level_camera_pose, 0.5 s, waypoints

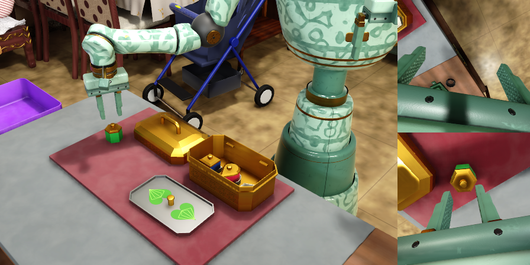R -249 653 1050, 1 100 0, -92 0 -38, 36. L 387 394 866, 0 100 0, 100 0 4, 110. Base. Camera 750, 0 57 82, 100 1 0
R438663512501600500408500462036 L597598467500600500600500504110 B500500500

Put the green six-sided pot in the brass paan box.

R438668512499600499432499427036
